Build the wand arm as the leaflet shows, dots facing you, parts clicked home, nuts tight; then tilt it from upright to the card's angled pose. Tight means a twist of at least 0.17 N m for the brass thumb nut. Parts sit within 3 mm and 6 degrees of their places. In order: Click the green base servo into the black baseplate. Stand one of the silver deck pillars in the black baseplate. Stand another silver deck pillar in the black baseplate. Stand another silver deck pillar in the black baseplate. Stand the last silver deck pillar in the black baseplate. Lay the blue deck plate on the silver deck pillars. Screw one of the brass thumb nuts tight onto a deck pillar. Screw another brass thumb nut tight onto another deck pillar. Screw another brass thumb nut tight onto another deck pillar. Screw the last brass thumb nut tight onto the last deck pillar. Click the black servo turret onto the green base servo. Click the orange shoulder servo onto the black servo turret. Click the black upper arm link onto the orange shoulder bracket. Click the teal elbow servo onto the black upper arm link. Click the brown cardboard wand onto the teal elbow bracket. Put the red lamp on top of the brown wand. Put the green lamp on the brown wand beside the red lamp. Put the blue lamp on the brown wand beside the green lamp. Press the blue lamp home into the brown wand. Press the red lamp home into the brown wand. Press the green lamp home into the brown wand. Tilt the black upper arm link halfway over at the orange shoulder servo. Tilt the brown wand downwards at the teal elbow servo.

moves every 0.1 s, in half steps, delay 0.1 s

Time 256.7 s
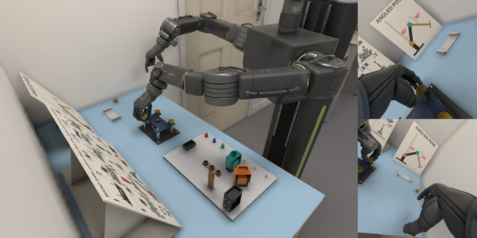C535 R468600500500600500404500471042t513502605i512576606m505537562r492534556l482533550e537564565 L460625435500600500591500541020t513478605i520445606m505445605r492467556l482468550e527568384

Lt505460477i497521490m499518490
Lt506460477i497522491r500500498l501500498
L502498501500508500500t505463480i497521492m499517492r500500498l501500498
L504498501500524500500t505462478i496521491m498518491r500500498e502492486
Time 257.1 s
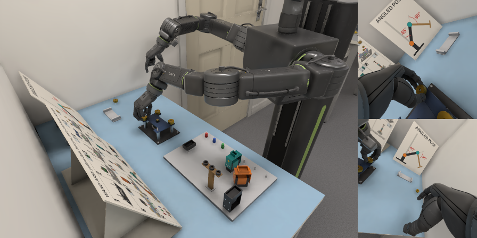C535 R468600500500600500404500471042t513502605i512576606m505537562r492534556l482533550e537564565 L460625435500600500591500541015t513475604i521447605m506447604r492466553l483467548e527568384

L505498504500540500500t504465482i496519492m498515493r500500498l500500498
L509498507502550501500t503471487i492513495m496513494r500500498l500500498
L509498505502552501500t502479492i496511496m498509496r500500498
L508498502502554501500t501484494i496510496m500507497r500500498l500500498e508500463
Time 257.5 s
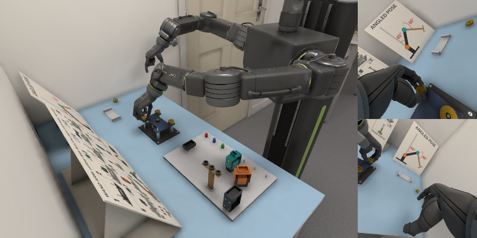C535 R467600500500600500404500471042t513502605i512576606m505537562r492534556l482533550e537563565 L460625435500600500597500525015t514474604i522447605m505447605r492466551l483467546e528567381

L508498502502554501500t500487496i498510497m501506498r500499498e510500463
L507498504502554501500t498486495i498513496m501508497l500499499e509500469
L507498504502554501500t498479492i498518494m500511496
L507498504500554500500t498473488i497522492m500514494r499499499l500499499
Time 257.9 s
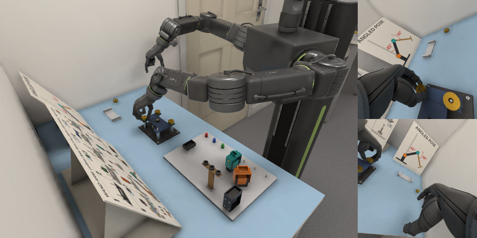C535 R467600499500600500404500471042t513502605i512576606m505537562r492534556l482533550e537564565 L460625435500600500600500496016t517473604i520444606m504446605r492466548l482467544e530566374

L507498504500554500500t498471486i496523491m500515492l500499499
L506498502500554500500m501515492
L506498502502554501500t496474488i496521491m502514493r500499499
L506498500502554499500t494476488i499523491l500499500
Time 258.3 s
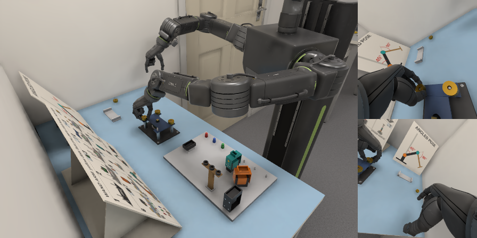C535 R467600500500600500404500471042t513502605i512576606m505537562r492534556l482533550e538564565 L460625435500600499595500467013t519471603i518443606m501448604r491465548l482466543e531567370

L506498502502556499500
L506498502502556499500t490478490i497521492m503512494
L508498502502556501500t489480491i495519493
L507496504502554501500t492481492i495517494m502510495
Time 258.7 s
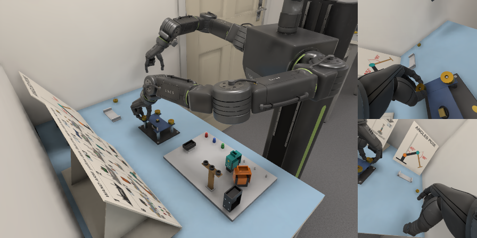C535 R467600500500600500404500471042t513502605i512576606m505537562r492534556l482533550e538564565 L460625434500600500581500441013t517472603i523444606m503448604r491464547l482465543e532570368

L509496505502554501500t492483493i496517495m502508496
L511496505501556498500t502488496i497516495m501506497
L513496504501556498500t506494499m501503498
L513496504501556498500t509495499i498513496m501501499
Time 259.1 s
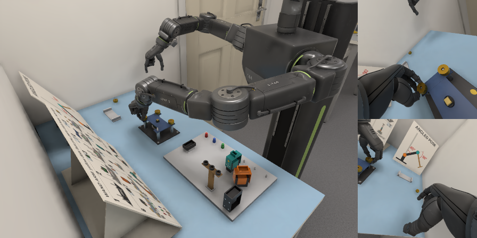C535 R467601500500600500404500471042t513502605i512576606m505537562r492534556l482533550e538564565 L459626434500600500561501421005t504465600i521443606m504452604r491464547l482465543e532575369

L515496504501556498500t508496499i498512497m501500499
L515496504502556501500t507497499m501499500
L515496504502546501500
L517496505500530500500t505496499
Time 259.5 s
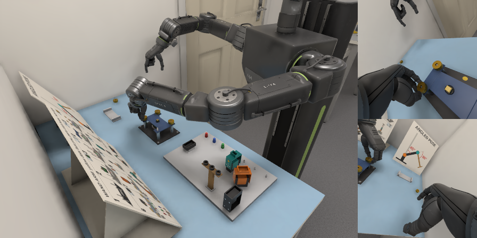C535 R467600500500600500404500471042t513502605i512576606m505537562r492534556l482533550e538564565 L459625434500600500535500406007t508467602i520441606m504453603r491464547l482465543e530579375

L517496505501516498500t505492497i499516496m500500499
Lt505490497
hold
Lt505488496i498519495m501502499
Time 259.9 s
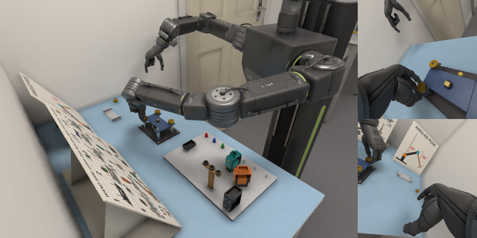C535 R467601500500600500404500471042t513502605i512576606m505537562r492534556l482533550e538564565 L459625434500600501523501403008t509468602i520441607m504454603r491464547l482465543e529579378

Lt504491497i499514497
L514496508t502497499i499505499m500501500
L512496510t500501500i500499500m500499500
L512496510t500502500i499498500m500498500
L510496509498496499500t501502500i500498500m500496500e498492506
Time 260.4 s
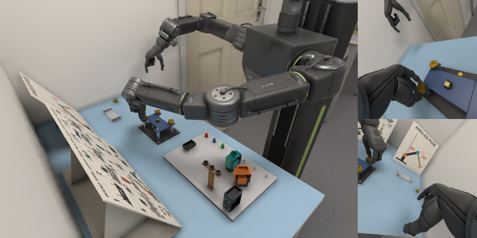C535 R467600500500600500404500471042t513502605i512576606m505537562r492534556l482533550e538564565 L459625434500600501523501403009t508469602i520440607m503455603r491464547l482465543e529579379

L510496509498464499500t501502500i500497500m500495500e503488474
L510494507500428500500t502505500i500497499m500490501r500501501l500501501e512474443
L511496505501400498500t504508501i500500499m501487502r500502503l500500502
L510498501502388499500t507509502i500503499m502488502r500501505l500501503
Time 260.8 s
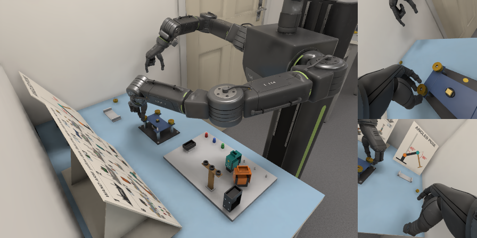C535 R468600500500600500404500471042t513502605i512576606m505537562r492534556l482533550e538564565 L459625435500600499544499410020t507475602i520437606m503448603r492465548l481465543e530577376

L506498502502384501500t507507502m502494502r500501504l501502503
L502498501502384501500t503504501m501499501l501502504
L502498501501382502500t500500501i500502500r500500502e492450529
L502498501501388502500t499498500r500500502l500500503
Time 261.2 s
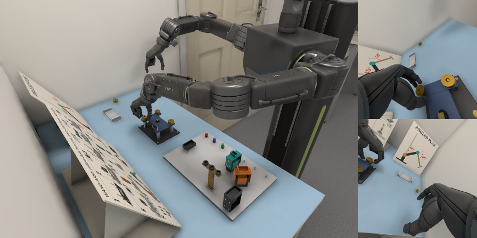C535 R468600500500600500404500471042t513502605i512576606m505537562r492534556l482533550e538564565 L460625435501600499589498455030t514482604i520440606m505440605r492466552l482467548e531568370

L502496499501416502500
Lr500500502
hold
hold
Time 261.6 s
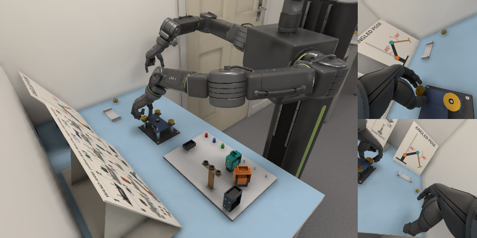C535 R467600500500600500404500471042t513502605i512576606m505537562r492534556l482533550e537564565 L460625435500600501600500497027t513480604i520441606m505440605r492466554l482467550e529564376

hold
hold
L502500501t500495500i500506500m500505500
L501500502
Li500506500m500505500
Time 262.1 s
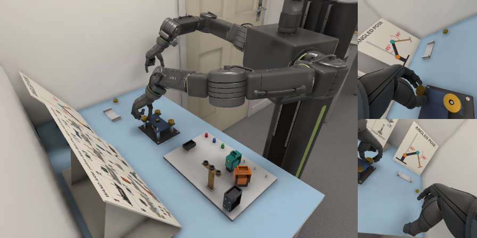C535 R467600500500600500404500471042t513502605i512576606m505537562r492534556l482533550e537564565 L460625435500600500600500498022t513478604i520444606m505443605r492466555l482467550e529564376

L502498501500502500500t500499500i500502500m500501500
L504498499499516502500t502483495i498509497m500507497r500500499l501500499
L507498498499532502500t504467485i497516493m499515493r500500498l501500498
L509498498500546500500t506460477i496521490m499519490
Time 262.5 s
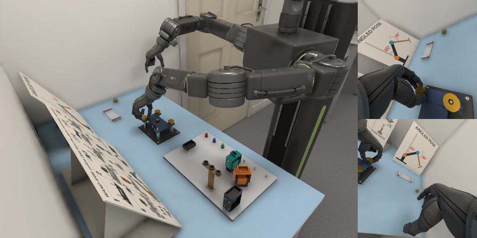C535 R467600500500600500404500471042t513502605i512576606m505537562r492534556l482533550e537564565 L460625436500600500600500494017t513476604i520447606m505446605r492466555l482467550e529564376

L509498496502550501500t505463479r500500498l500500498e508504473
L509498498502552501500t503464480m501520490r500500498l500500498
L505496497502552501500t502469483i492509496m502518491r500500498
L503496497500552500500t500474487m504517492r500500498l501500498
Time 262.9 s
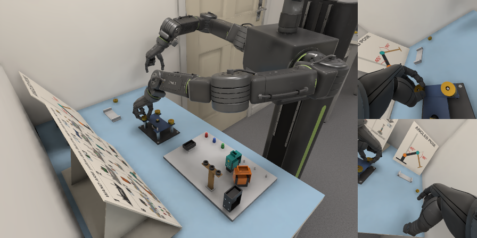C535 R468600500500600500404500471042t513502605i512576606m505537562r492534556l482533550e537564565 L461625436500600500594500466007t515470603i525455603m500445605r492466552l482467547e531565371

L501496496500552500500t499481491i494505498m506515493r500500498
L498498491500552500500t497487495i498506498m504516494r500500498l500500498
L499498489502552501500t497489496i499504499m500514495r500500498
L499498487502552501500t496490496i499503499m499513495r500499498l500500498
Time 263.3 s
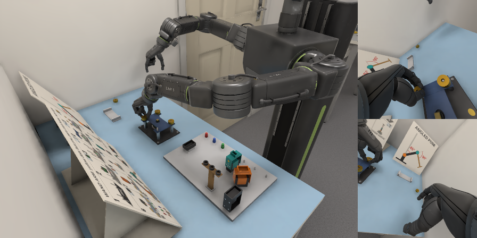C535 R468600500500600500404500471042t513502605i512576606m505537562r492534556l482533550e537564565 L461625437500600500580500440008t516469603i520453604m505443606r492467550l482467545e531568369

L501498490500552500500t495491497i499503499m500511496l500499499
L499498489500552500500t493493498i499503499l500499499
L499498489500552500500t492491497i499506498m500516493r500499499
L499498489501552502500t492491496l500499499
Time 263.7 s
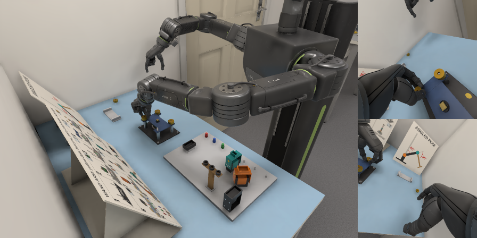C535 R468600500500600500404500471042t513502605i512576606m505537562r492534556l482533550e537564565 L461625436501600500560500420009t518469603i519451605m506444606r492466548l482466544e531573369

L499500489501552502500t490492496m499514494
L497500487500552500500t496491496i499505498m498509497r499499499
L497498487500550500500t495492497i499504498
L497498489500536500500t495492497i499505498
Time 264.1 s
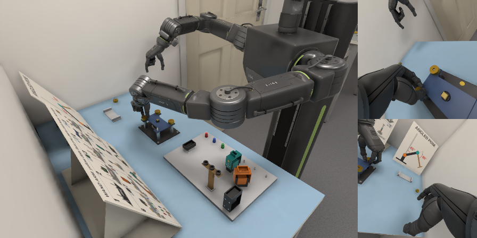C535 R468600500500600500404500471042t513502605i512576606m505537562r492534556l482533550e537564565 L461625436500600501534501406006t521466602i520451605m505445605r492464547l482465543e530578373

Lt494492497i499507497m500510496
Lt493493497
L500500492t493495498
Lm500509496
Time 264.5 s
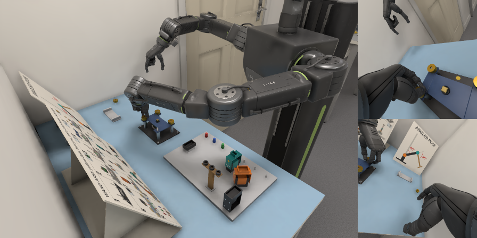C535 R468600500500600500404500471042t513502605i512576606m505537562r492534556l482533550e537564565 L461625435500600501522501402003t522463601i520450605m505445605r491464547l482465543e529579378

hold
Ri501501500m500500501
Rt500497500i502504500m500501510
Rt500492500i505509500m499511529 L500500492500500500500
Rt500489499i505511499m499537540
Rt500491499i506508499m500549532
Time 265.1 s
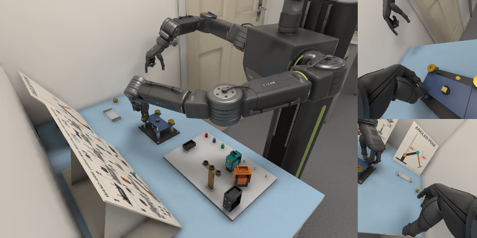C535 R468600500500600500404500471053t513497605i516584606m504540582r492534556l482533550e537564565 L461625435500600501522501402003t522463600i520450605m504445605r491464547l482465543e529579378

Rt500495499m501541514
Rm502523501
hold
hold
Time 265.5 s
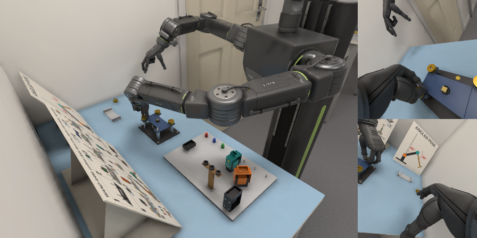C535 R468600500500600500404500471081t513490603i520588605m505588605r492534556l482533550e537564565 L461625435500600501522501402003t522463600i520450605m504445605r491464547l482465543e529579378

R485492496500502500500t500505501i500494500m500494500 L495500495t494499500i499505498m500508497r500500501l500500501
R464486494500504500500t500511501i500489500m500488500 L492500498t492507502i499498499m501502498r500501503l501501503
R430492489500506500500t500512501i500488500m500488500 L492500498t491517504i500491501m501496500r500502507l501502506
R402506487500508500500t500512500i500489500m500488500e438468456 Lt491519504i500489501m501493500r500501504l500501504
